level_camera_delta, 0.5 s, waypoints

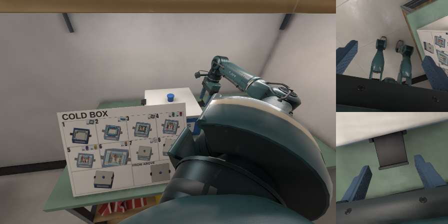R 206 382 599, -19 98 -3, -13 0 99, 73. L -430 119 51, 0 100 0, 51 0 86, 110. Base. Head -59 38. Camera 1309, 0 61 79, 100 0 0

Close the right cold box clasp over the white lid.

R500503502500500500474 L500500500 B500500500
